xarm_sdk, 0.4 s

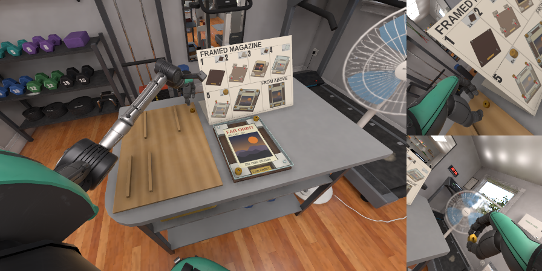R 527 -317 1011, 66 -14 -74, 75 -4 67, 14, tips 15 31 124, 24 59 125, 6 62 125, -10 43 56, -22 42 51. L 646 365 893, 10 1 -99, -97 -24 -10, 34, tips 15 -23 125, 24 -71 125, 7 -72 125, -10 -40 66, -22 -39 60. Base. Head 25 40. Camera 128 36 1301, 61 32 -72, 42 -90 -5
right.set_servo_cartesian([527.2, -317.2, 1010.9, 138.1, 4.6, 82.9])
right.set_gripper_position(122)
right.move_thumb(15.5, 31.4, 124.2)
right.move_index(23.9, 58.7, 124.6)
right.move_middle(5.5, 61.6, 125.0)
right.move_ring(-10.0, 42.5, 55.9)
right.move_little(-21.8, 41.9, 51.0)
left.set_servo_cartesian([645.5, 364.9, 892.8, -174.3, -0.7, -76.0])
left.set_gripper_position(300)
left.move_thumb(15.0, -22.5, 124.7)
left.move_index(23.8, -71.1, 125.4)
left.move_middle(6.7, -71.6, 125.1)
left.move_ring(-9.9, -40.0, 66.0)
left.move_little(-21.6, -38.7, 59.9)
base.move(0.0, 0.0, 0.0)
head.move(25.2, 40.3)

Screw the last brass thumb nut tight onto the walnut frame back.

right.set_servo_cartesian([527.0, -317.3, 1011.0, 138.1, 4.6, 83.0])
right.set_gripper_position(0)
right.move_thumb(15.3, 41.6, 121.2)
right.move_index(22.4, 54.7, 122.8)
right.move_middle(6.2, 56.0, 122.6)
right.move_ring(-10.5, 42.1, 56.4)
right.move_little(-21.1, 41.0, 51.7)
left.set_servo_cartesian([663.6, 371.4, 855.9, -179.5, 0.0, -74.3])
left.move_thumb(15.5, -22.1, 124.6)
left.move_index(23.8, -71.3, 125.4)
left.move_little(-21.4, -38.7, 59.9)
